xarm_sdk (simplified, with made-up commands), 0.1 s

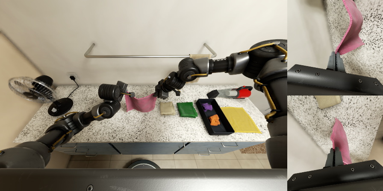R 555 -79 539, 30 39 -87, -95 10 -28, 3. L 559 123 572, 69 -15 -71, -62 40 -68, 3. Base. Head 0 50. Camera 127 0 1040, 64 0 -77, 0 -100 0
right.set_servo_cartesian([554.7, -78.7, 539.0, -162.0, 23.7, -88.5])
right.set_gripper_position(23)
left.set_servo_cartesian([558.6, 122.7, 571.5, -136.5, 10.6, -113.0])
left.set_gripper_position(21)
base.move(0.0, 0.0, 0.0)
head.move(0.1, 50.0)

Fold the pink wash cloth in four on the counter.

right.set_servo_cartesian([546.2, -82.1, 543.9, -161.6, 20.7, -88.5])
right.set_gripper_position(16)
left.set_servo_cartesian([547.9, 121.3, 567.1, -137.5, 6.2, -107.9])
left.set_gripper_position(17)
base.move(0.1, 0.0, 0.0)
head.move(0.2, 50.0)
